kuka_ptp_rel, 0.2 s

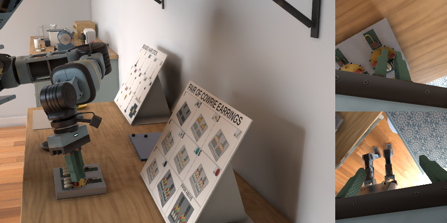R joints 149 52 -76 134 -50 102 -90, 289 -199 252, 0 0 -100, 0 -100 0, 110. L joints 128 19 -100 111 -97 79 -98, 460 22 51, 20 -4 -98, -19 -98 0, 15. Torso joints 377. Base. Camera 983 -1059 530, -24 94 -26, 97 25 -2

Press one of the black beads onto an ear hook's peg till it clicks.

R: PTP_REL {A1 0.01, A2 -0.06, A3 -0.01, A4 -0.02, A5 0.00, A6 -0.01, A7 0.04}
L: PTP_REL {A1 0.92, A2 4.22, A3 0.52, A4 2.38, A5 1.06, A6 1.09, A7 0.22}
L: GRIP(19.8)
